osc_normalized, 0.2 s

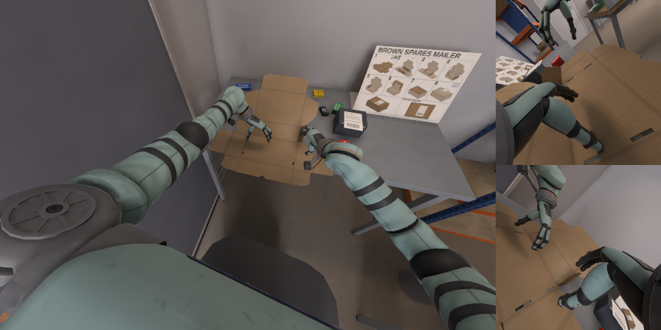R 563 -6 117, 37 21 -91, 78 47 42, 60, tips 13 3 105, 18 76 105, 4 76 105. L 593 190 40, -13 -5 -99, -23 97 -2, 81, tips 13 10 103, 18 -89 104, 3 -90 105. Base. Head 22 52. Camera 102 28 592, 51 23 -83, 37 -93 -3

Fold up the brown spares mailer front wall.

[0.000, 0.000, 0.005, 0.000, 0.000, 0.000, -0.49, 0.000, 0.000, 0.000, 0.000, 0.000, 0.000, 0.000, 0.000, 0.000, 0.001, -0.003, 0.007, 0.000, 0.000, 0.000, -1.00, 0.000, 0.000, 0.000, 0.000, 0.000, 0.000, 0.000, 0.000, 0.000, 0.000, 0.000, 0.000, 0.000, 0.000]
